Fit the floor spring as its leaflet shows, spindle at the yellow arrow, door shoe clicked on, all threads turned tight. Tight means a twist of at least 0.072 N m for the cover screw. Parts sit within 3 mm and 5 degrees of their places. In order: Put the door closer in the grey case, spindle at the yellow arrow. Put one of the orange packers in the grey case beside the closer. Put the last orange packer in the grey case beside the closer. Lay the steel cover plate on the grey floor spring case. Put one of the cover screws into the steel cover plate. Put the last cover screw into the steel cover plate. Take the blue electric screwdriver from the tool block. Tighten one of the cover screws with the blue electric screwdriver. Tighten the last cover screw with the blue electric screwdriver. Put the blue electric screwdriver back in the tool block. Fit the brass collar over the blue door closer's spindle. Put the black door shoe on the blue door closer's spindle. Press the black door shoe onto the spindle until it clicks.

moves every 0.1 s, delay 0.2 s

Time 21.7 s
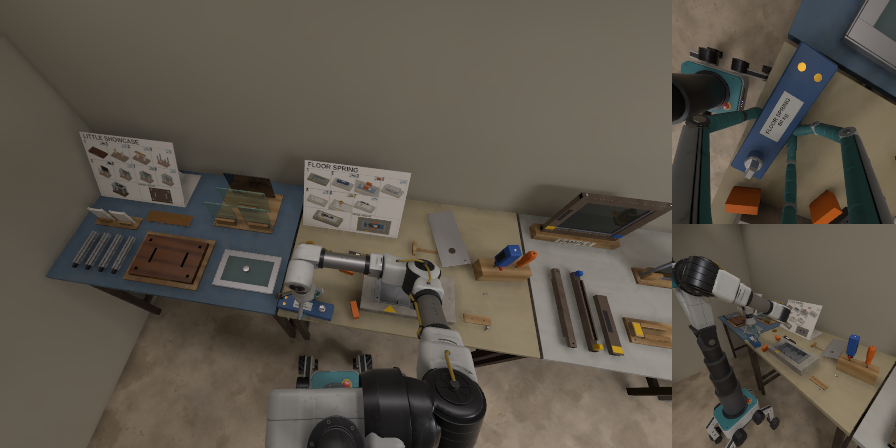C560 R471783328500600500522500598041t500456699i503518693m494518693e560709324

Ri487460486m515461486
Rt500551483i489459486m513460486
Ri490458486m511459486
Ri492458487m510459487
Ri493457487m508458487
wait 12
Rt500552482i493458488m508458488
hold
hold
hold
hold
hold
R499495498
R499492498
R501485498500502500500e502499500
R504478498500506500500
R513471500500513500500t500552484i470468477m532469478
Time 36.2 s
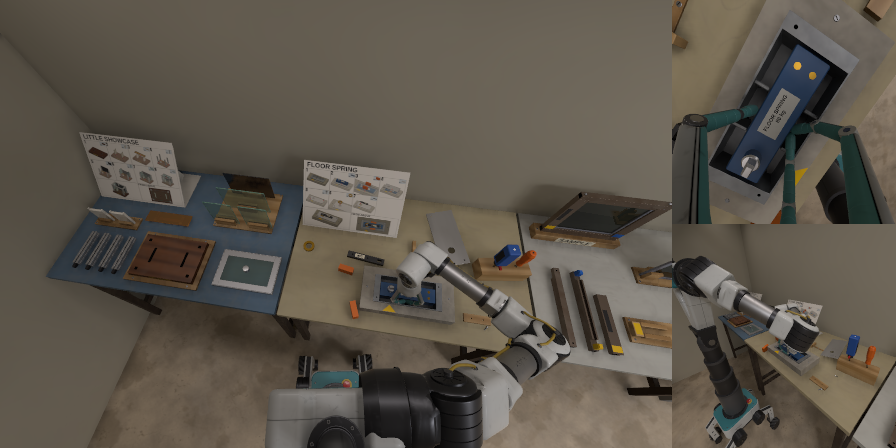C560 R564780332513599501485503401045t500449700i505516694m492517695e624701277

R462460513510503509500t500502500i515502504m486501503
R452469517513504511500t500503500i522504505m480503504
R445479520513505512500t500504500i519503504m483503503
R442485521513506512500t500504500i512501502m490502502
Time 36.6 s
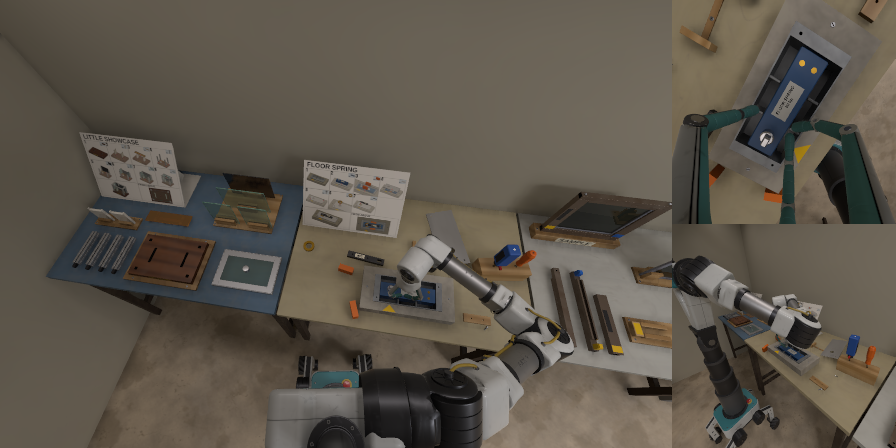C560 R558766335508599508483509402047t500451700i511516695m486516696e625698280

R440490522511506511500t500504500m495500501
R439493523510506510500t500504500i503500500
R439497523507506508500t500504500
R439500523505506506500t500504500
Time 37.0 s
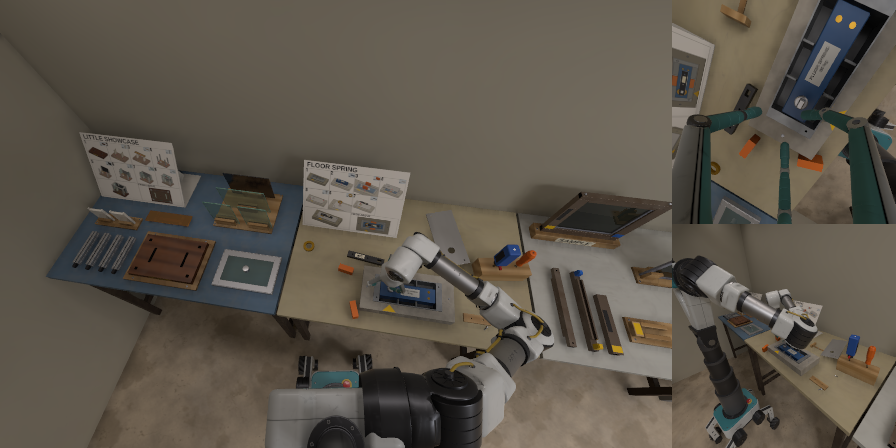C560 R536760345495597523474521406065t500456700i531519699m469519700e615707288

R444504521503506504500t500504500
R450507519502504503500t500503500
R464510513502503502500
R477510508
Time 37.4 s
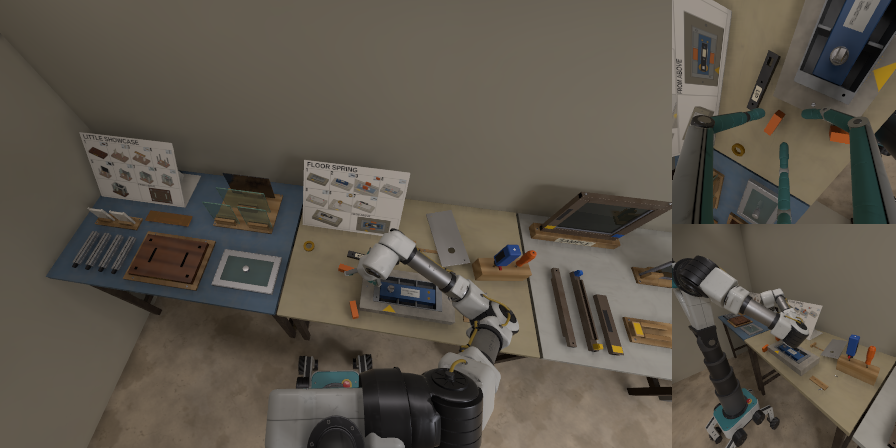C560 R517761353490595529466524409062t500462700i532519699m468519700e600716297

R489507503
R495504501
R498501500500500500500
hold
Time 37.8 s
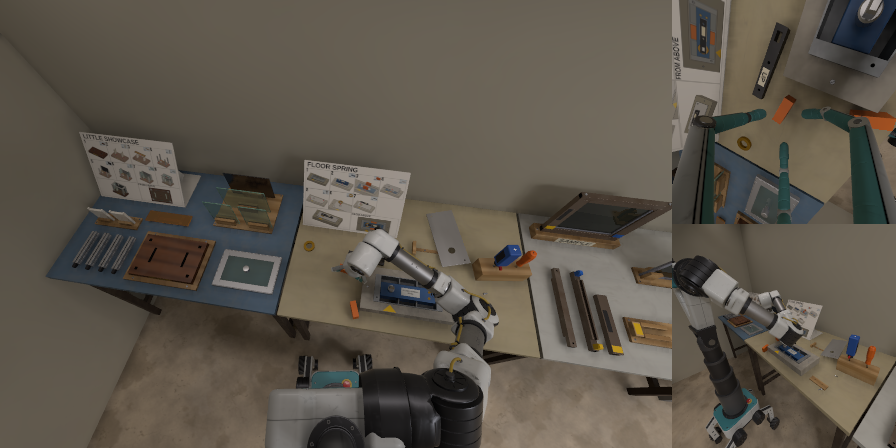C560 R510764356490595530464525410061t500462700i532519699m468519700e596718299

hold
hold
R497505504496500499500t500505500i496497500m504497500
R496512509491500497500
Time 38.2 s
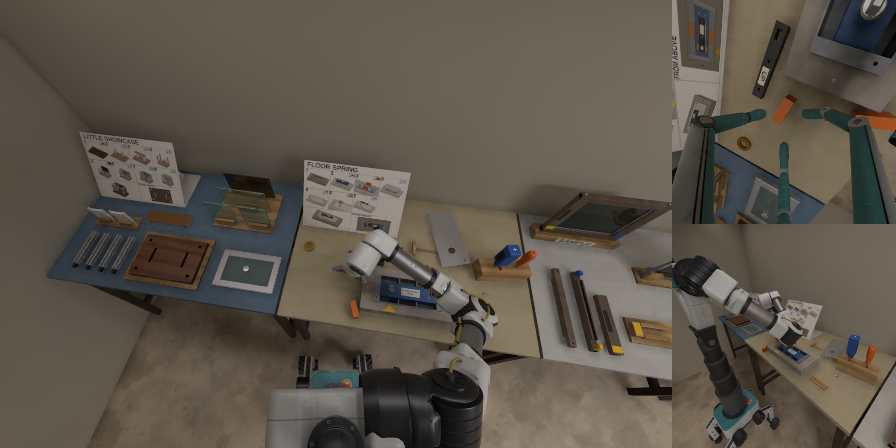C560 R509764356490595530464524410061t500462700i532519699m468519700e595718299

R494518514486500495500t500505500i496497500m504497500
R494521515482500493500t500504499i496498499m505497499
R493523513481500493500t500515496i482490495m518490495
R494524511482500493500t500503499i496498499m504498499e472493524
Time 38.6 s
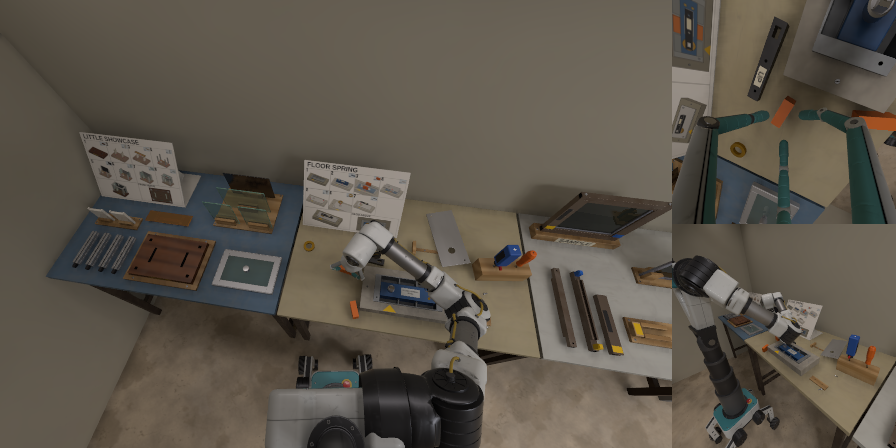C560 R508770359494598517465514407049t500469699i527516699m473515699e588718304

R496523506488500496500t500496502i504502502m495503502e484491518
R498520503494500498500e495493510
R500515500498500499500
R500510499m499501500
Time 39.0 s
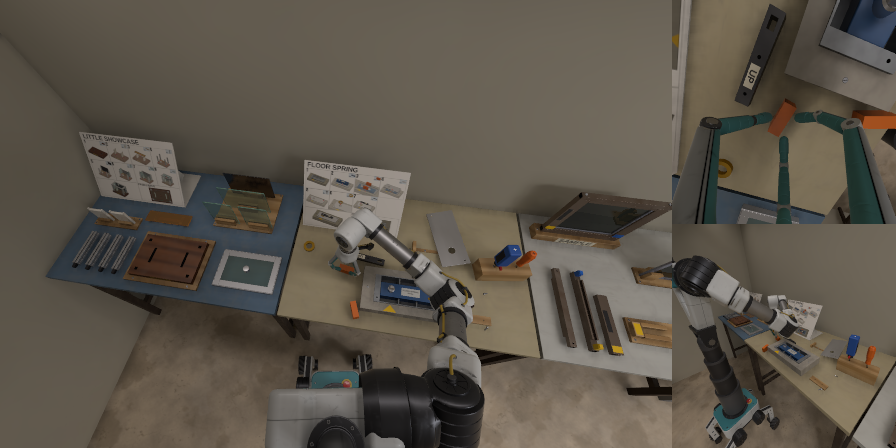C560 R508777361500600501466501406043t500471699i524514699m476513699e582717310

hold
hold
hold
hold
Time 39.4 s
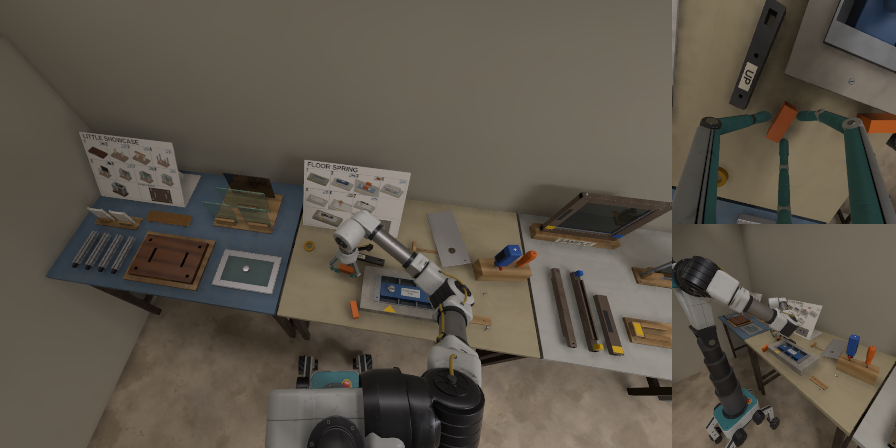C560 R508781361500600500466500406047t500470700i526515700m474515700e581716311

hold
Rt500506500i495498500m505497500
hold
Rt500506500i495497500m505497500
Rt500506500i496497500m505497500
Rt500506500i496497500m505497500
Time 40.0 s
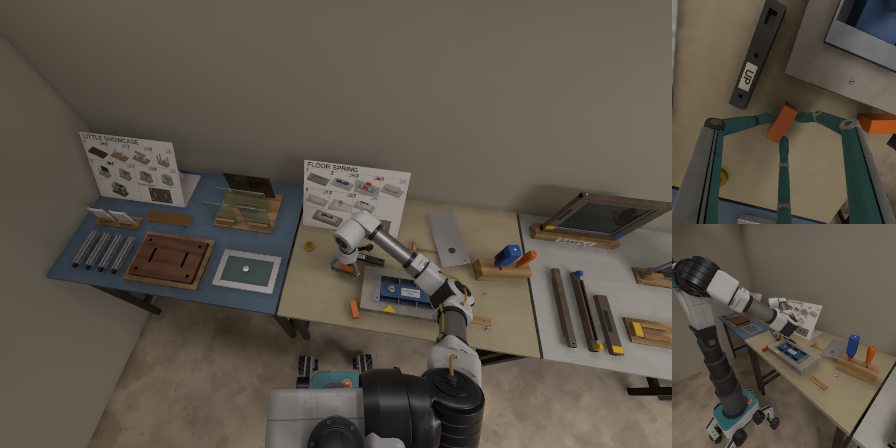C560 R508781361500600500466500406037t500475700i521513700m479512700e581716311

Rt500502500i495497500m505497500
Rm500500499
Ri495496499
Rt500504499i498498499m502498499
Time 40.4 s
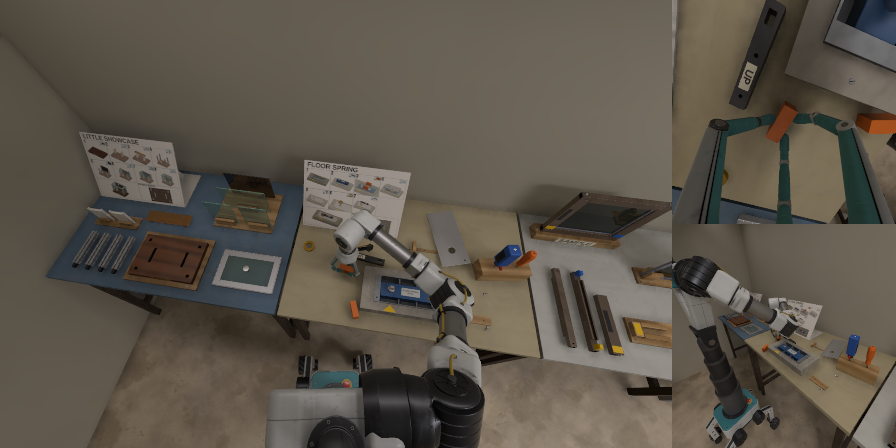C560 R508781361500600500466500406028t500478700i517511700m483511700e581716311

Rt500508497i494496497m508495498
Rt500512496i490493496m512492497
Ri490492496m510493497
Rt500510497i493492497m506492497
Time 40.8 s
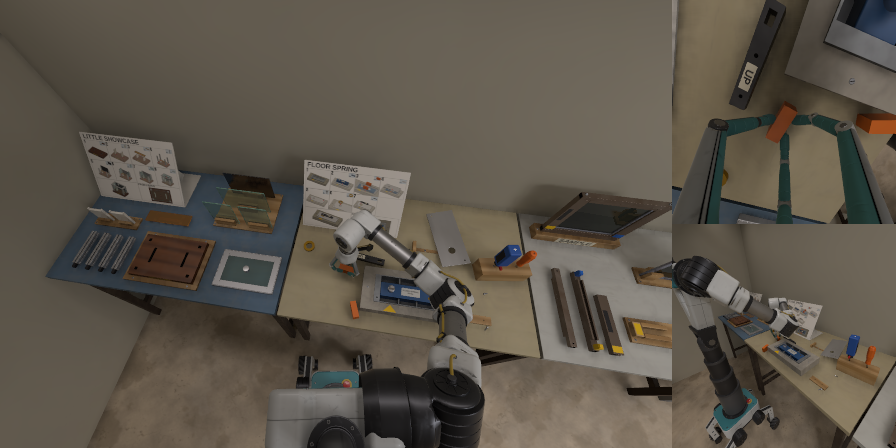C560 R508781361500600500466500406023t500480699i513510699m486510699e581716311

Ri495491498m504492498
hold
Ri493493497m507493497
hold
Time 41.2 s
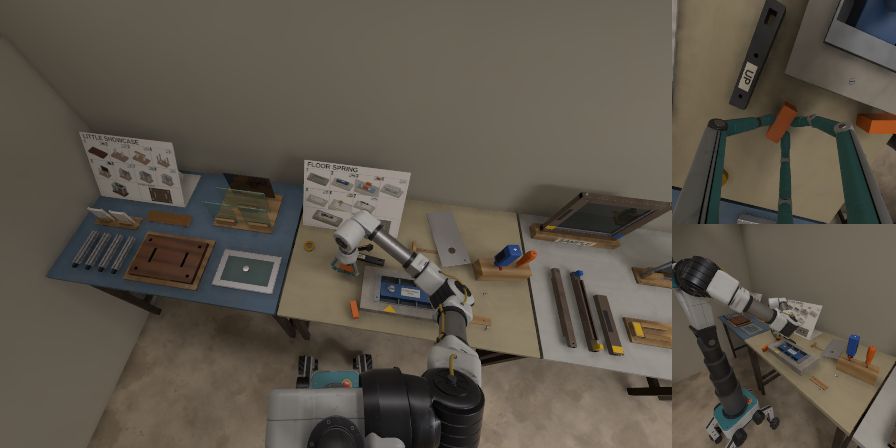C560 R508781361500600500466500406021t500480699i512510699m488510698e581716311

hold
R499496499
R500492499
R500485499i495493498m505493498
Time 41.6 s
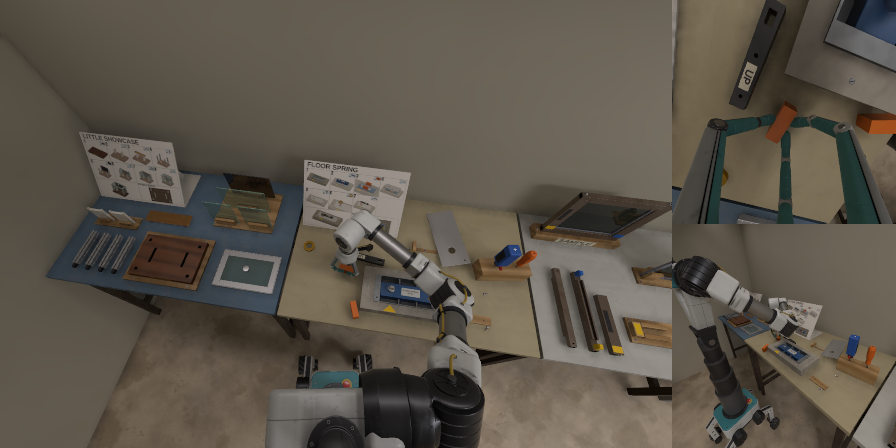C560 R508781361500600500466500406020t500480699i511510698m489510698e581716311

R503479499
R511470496500499500500
R522463493500498500500e526480502
R537462489500497500500e541472497
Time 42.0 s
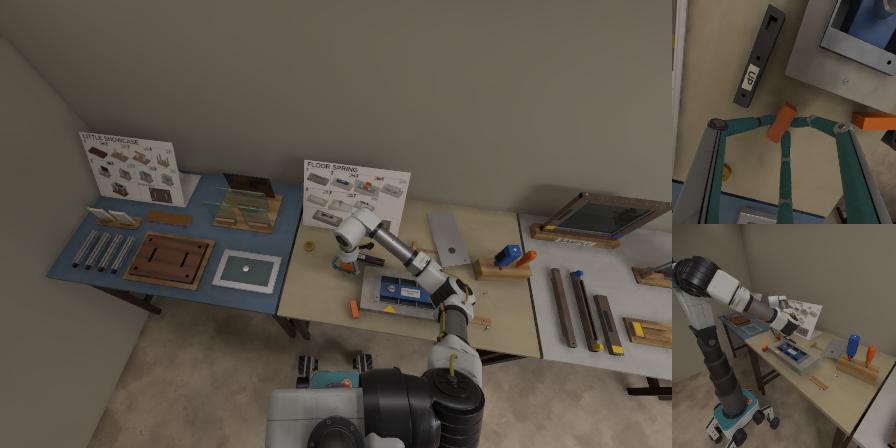C560 R509776361500600500466500406020t500480699i511510698m489510698e582715312

R550464486500496500500
R559471483499495500500i496492498m504492498
R564476482499495500500
R566482481499495500500
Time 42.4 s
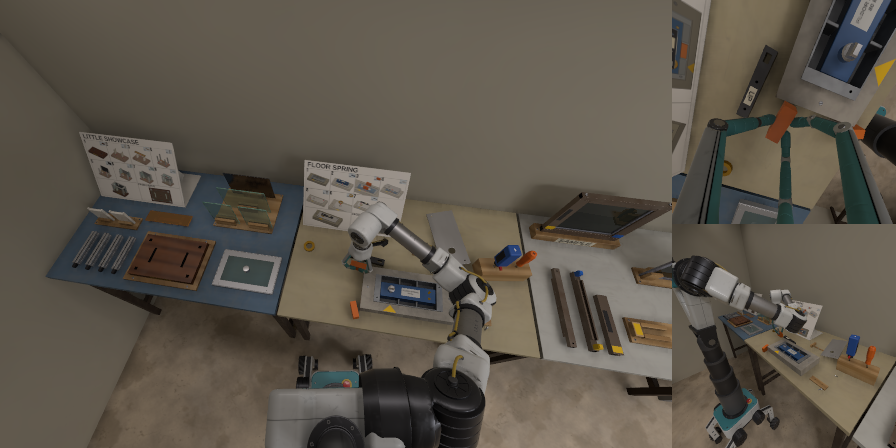C560 R524764357500600501470500405020t500480699i511510698m489510698e598706309

R567487481499495499500
R567492480500494499500
R566498481500494499500
R562505482
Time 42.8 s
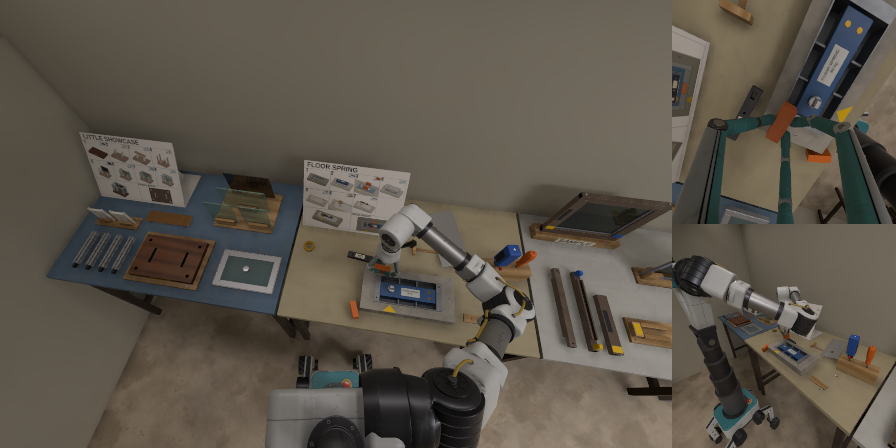C560 R543759351500600500475500403020t500479699i511509698m489509698e611700300

R554511484499497500500
R538515489499498500500
R523515493
R510511497500499500500
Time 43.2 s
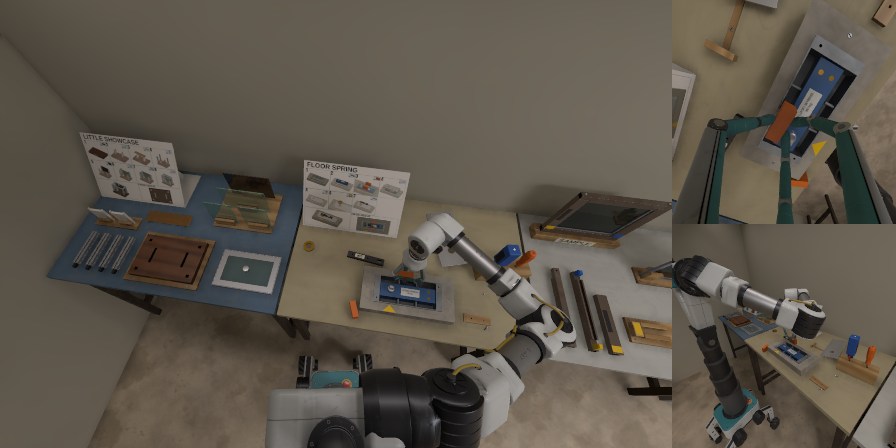C560 R564762346500600499480499402020t500479699i511509698m489509698e627691283

hold
hold
hold
hold
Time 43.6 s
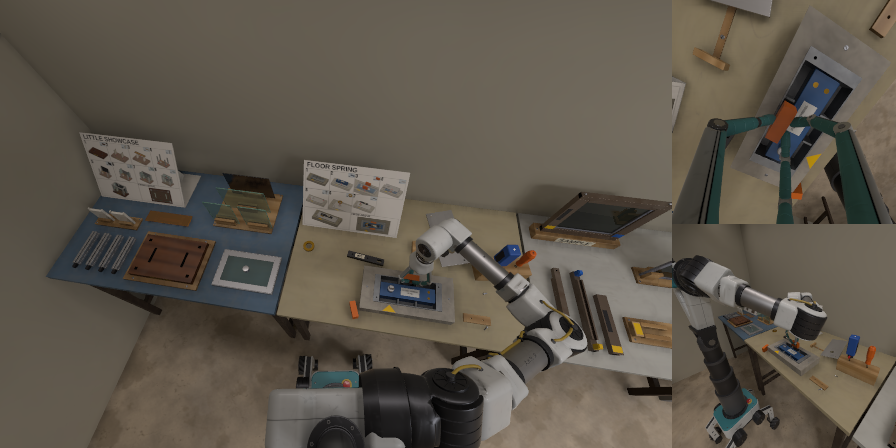C560 R567765345500600499481499402020t500479699i511509698m489509698e628690281

Ri497491498m503492498
hold
Ri494494497m506494497
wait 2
R498501498502499500500
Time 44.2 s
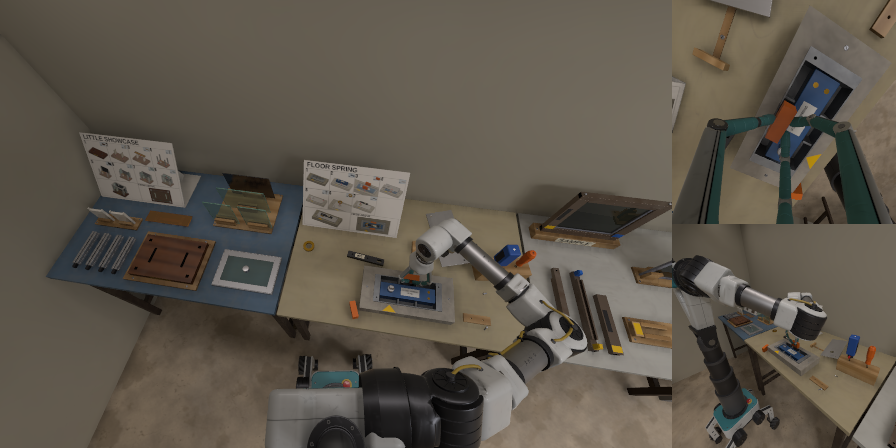C560 R567765345500600499481499402020t500479699i511509698m489509698e628690281

R498504497
R498507496503498500500
R498509497503498500500
R499512497
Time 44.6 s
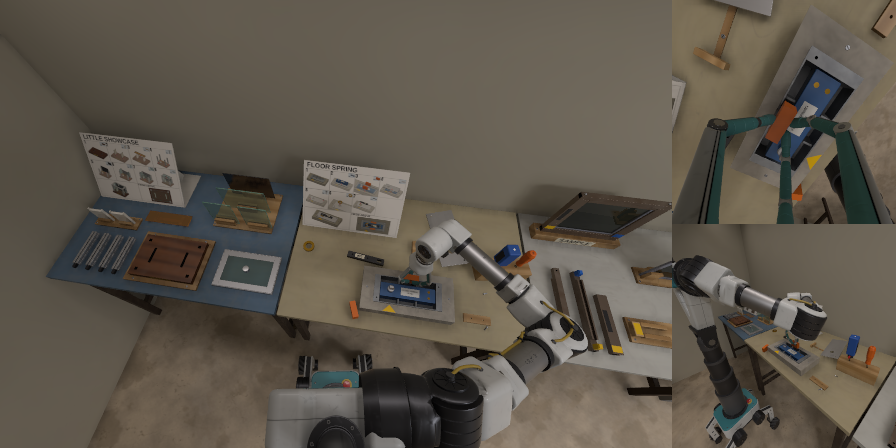C560 R567766345500600501481501402019t500479699i510510698m490510698e628690280

R499515498
R499516498501500499500
R499515499
R499511499
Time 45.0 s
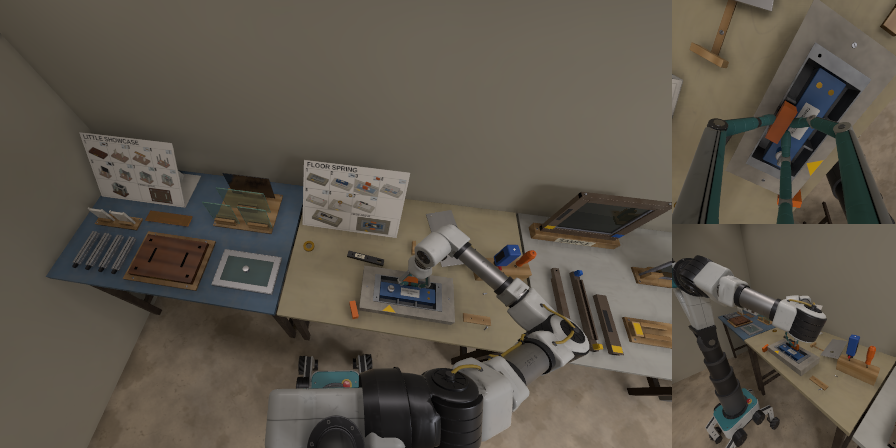C560 R567770344499600503483503401019t500479699i510510698m490510698e628691278

R499507499
hold
hold
hold
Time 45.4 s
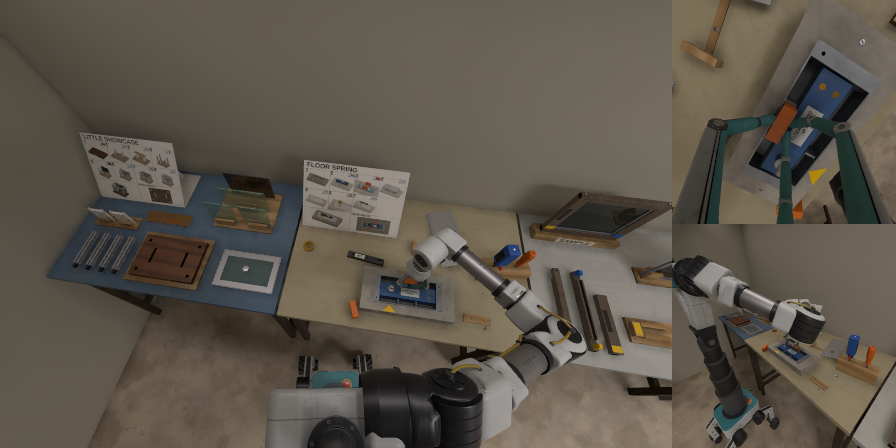C560 R567775344500600504483504402019t500479699i510509698m490510698e628693278

hold
Rt500505499i498497499m502497499
Rt500499500i500500501m500500501
Ri501500500m499500500
Rt500499500i501501500m498501500
Rt500499499i502501499
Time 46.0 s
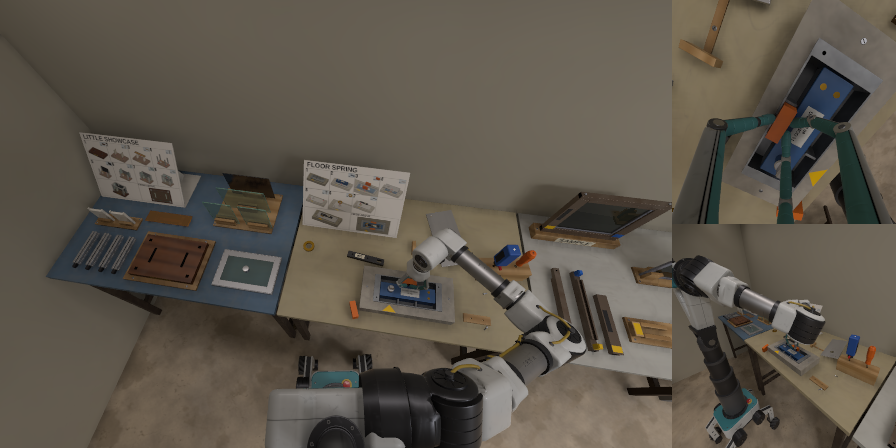C560 R567775344500600504483504402022t500477700i511510698m489510698e628693278

Rt500498500i503501500m497501500
Rt500495500i508503501m492503501
Rt500497500i509502501m491502501
Rt500499500
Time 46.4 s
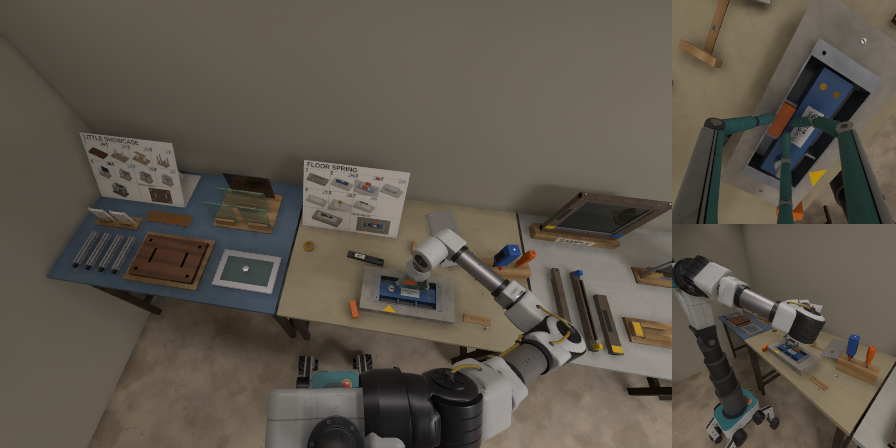C560 R567775344500600504483504402027t500476699i513511698m487511698e628693278

Ri504500501m496500501
hold
hold
R495484497500494500500t500497500i503501500m497501500
R489471495501487500500i503502500m497502500
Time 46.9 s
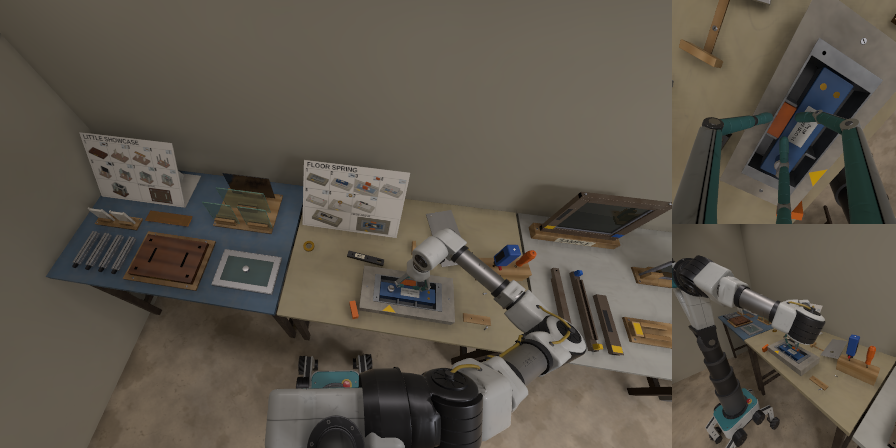C560 R567775344500600504483504402039t500474699i522513700m478513700e628693278

R479466490502477500500t500497500
R470472485502469500500
R465480483502464499500
R464487483502461499500
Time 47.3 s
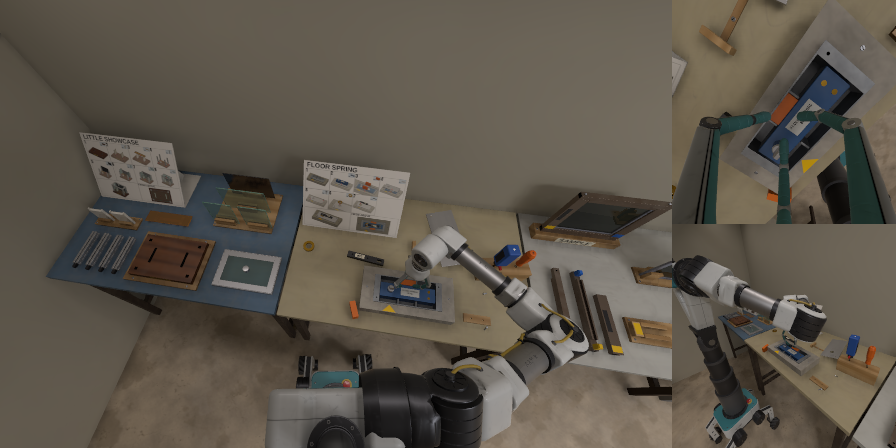C560 R561766342499600505504505400046t500470699i525515700m475515700e628691280

R465491484502461499500
R466494484502461499500
R467495484502461498500
R467497485502461498500
